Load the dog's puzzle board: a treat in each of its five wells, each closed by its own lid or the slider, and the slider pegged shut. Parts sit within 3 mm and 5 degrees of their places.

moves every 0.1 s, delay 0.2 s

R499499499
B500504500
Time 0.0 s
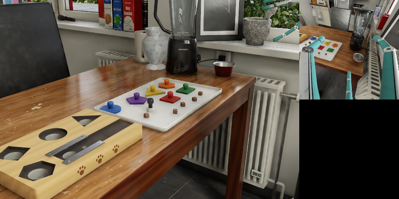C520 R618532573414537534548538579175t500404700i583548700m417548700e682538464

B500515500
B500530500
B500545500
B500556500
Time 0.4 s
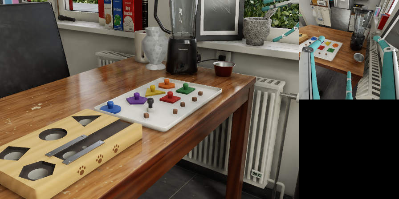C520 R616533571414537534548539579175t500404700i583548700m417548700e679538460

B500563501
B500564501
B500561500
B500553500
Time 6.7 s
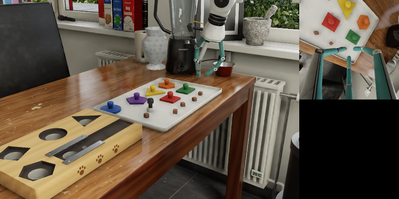C520 R549579540485594530555482582031t500478699i519511700m481511700e644496492

Re497469514
Re496472512
Re497475510
R501498498e496477509
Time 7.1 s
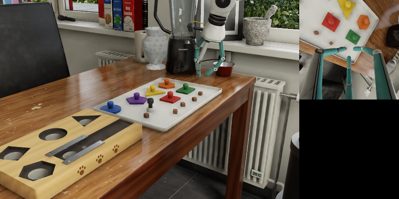C520 R549579540485594530555483582031t500478699i519511700m481511700e643485497

Re495479508
Re495481507
Re495484506
hold
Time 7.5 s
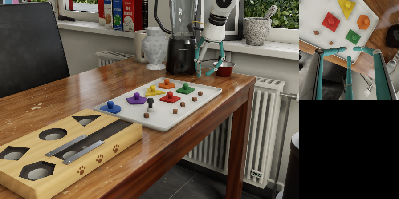C520 R549579540485594530555483582031t500478699i519511700m481511700e641478500

hold
hold
hold
hold
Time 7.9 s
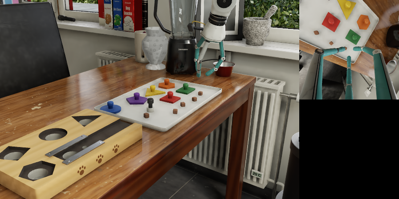C520 R549579540485594530555483582031t500478699i519511700m481511700e640475501

R500505499500501500500
R501512499500502500500
R501522499500504500500
R500528500500505500500
R500531500500505500500
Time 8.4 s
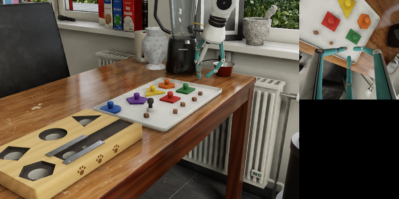C520 R549583541485594530556483581031t500478699i519511700m481511700e639477501

R500529500500505500500
R500524500500504500500
R501518500500503500500
R501511499
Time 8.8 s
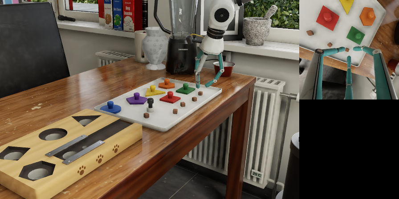C520 R549592541487594530561484578031t500478699i519511700m481511700e636482501

hold
hold
hold
hold
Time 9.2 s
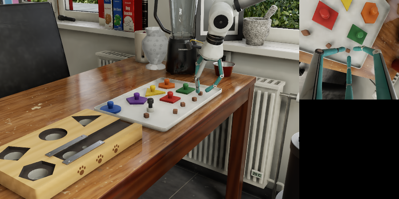C520 R550596541487594530562484577031t500478699i519511700m481511700e635484501

hold
R499498498
R499497497
hold
R500497497
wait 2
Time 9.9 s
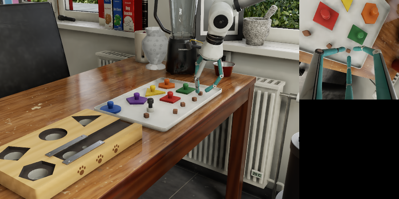C520 R549595541487594530562484577031t500478699i519511700m481511700e635484501

hold
R501507499501495500500t500504500i496498500m504498500
R501514500501490500500t500505500i495497500m505498500
R501515500501490500500i495497500m505498500
Rt500505500i495497500m505497500
Rt500505500i495497500m505497500
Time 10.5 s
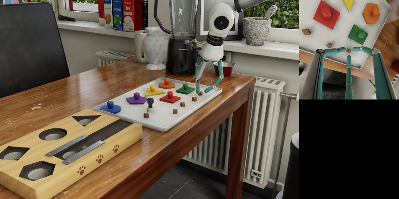C520 R549598541486594530557483580022t500483699i515509700m485509700e635485501

Rt500504500i499499500m500499500
Rt500505500i499500499m499500500
Rt500502499i493497497m505497498
Rt500505498i487493496m511493497
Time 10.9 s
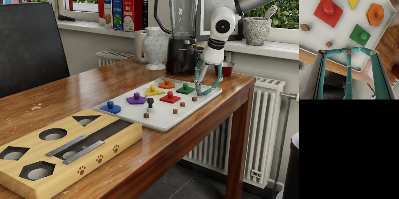C520 R549599541485594530554483582016t500487700i514507701m487508700e635485501

Rt500508496i484491494m515491494
R500495498t500509497
R499488498t500509497
R497476496m514493495
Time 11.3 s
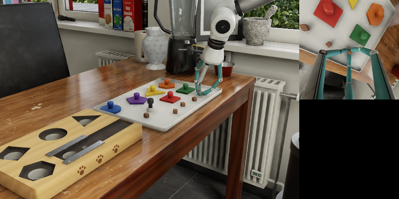C520 R549599541485594530554483582011t500490698i512505699m489506699e635485501

R494464493500499501500t500508497i485494495
R486458484499498501500
R475458473499496501500
R464466462499495501500e488497505
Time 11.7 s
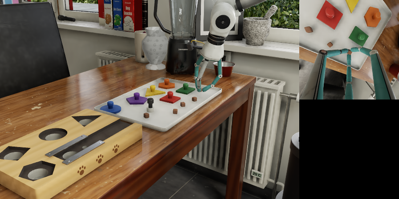C520 R548592540484594530554483582011t500490698i512506699m489506699e637481501

R457478455499493501500
R453488450499493501500
R452495448499492501500
R452497447498492501500
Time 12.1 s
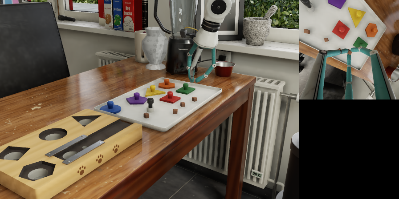C520 R537582529481594528549485586011t500490698i512506699m489506699e632482503

R453499446498492501500
R453499446498492501500
R453499445499492501500
R454498445499493502500
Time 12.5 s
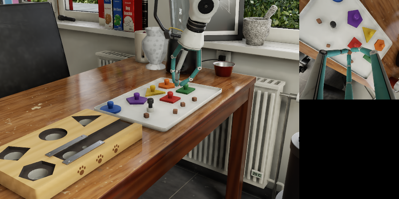C520 R521582512478594524542487590011t500490698i512506699m489506699e620489503

R455498444499493502500
R456498444499492501500
R456498443498492501500
R456499444498492501500t500507498i485493494m515492494
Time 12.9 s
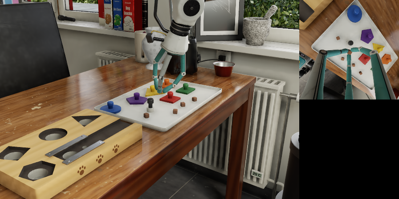C520 R505582494474594521534489593011t500490698i512506699m489506699e606497502

R457499443498492501500
R458499443498492501500
R458498442499492501500
R458498442499492501500
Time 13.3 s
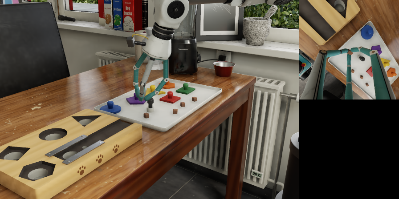C520 R490582476472595516526491596011t500490698i512505699m489506699e591503498

R459499441498492501500
R460499440498492501500
R460499440498492501500
R461498440498492501500
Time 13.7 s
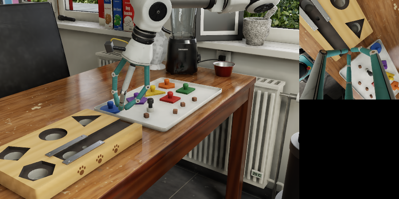C520 R476582458470595512517493598011t500490698i512505699m489506699e574508491

R461498440498492501500
R462498440498492501500
R463499439498492501500
R464499439498492500500
